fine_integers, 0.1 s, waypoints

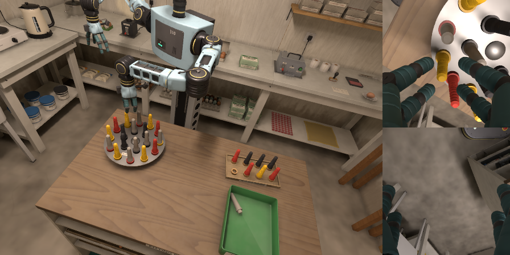R 310 -360 267, 0 0 -100, 0 100 0, 112, tips 19 -66 131, 19 66 131, -19 66 131, -19 -66 131. L 437 73 163, 0 0 -100, 45 89 0, 26, tips 19 21 131, 19 -22 131, -19 -22 131, -19 21 131. Base. Camera 892 738 829, -60 -39 -70, -64 76 13
31023,-35984,26703,3,-31393,-41,11170,1860,-6584,13116,1857,6569,13122,-1857,6569,13122,-1857,-6569,13122,43698,7331,16285,7289,30514,6,2648,1881,2109,13093,1857,-2159,13071,-1857,-2170,13090,-1857,2089,13055,0,0,0

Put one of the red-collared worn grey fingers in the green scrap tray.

31078,-35998,26679,2,-31409,-27,11170,1860,-6583,13116,1857,6567,13122,-1857,6567,13122,-1857,-6567,13122,42456,7753,16092,9921,29820,0,2604,1880,2130,13098,1857,-2140,13071,-1857,-2124,13087,-1857,2041,13057,2,-16,-4
